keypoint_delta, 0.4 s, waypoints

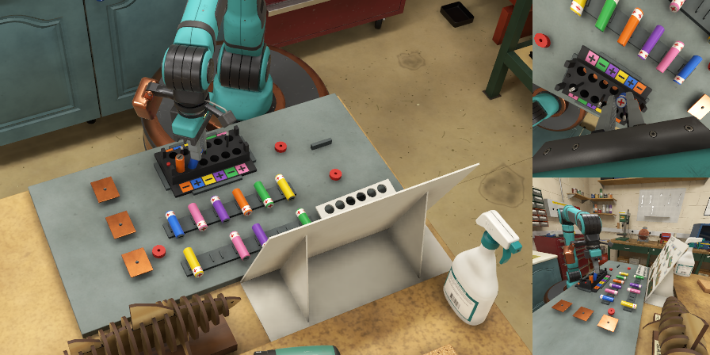R -80 1304 1156, 8 100 -2, -34 0 -94, 18. Base. Camera 1411, 4 77 64, 100 -5 0

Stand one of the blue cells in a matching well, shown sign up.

R499504498477501505487501511 B500500500
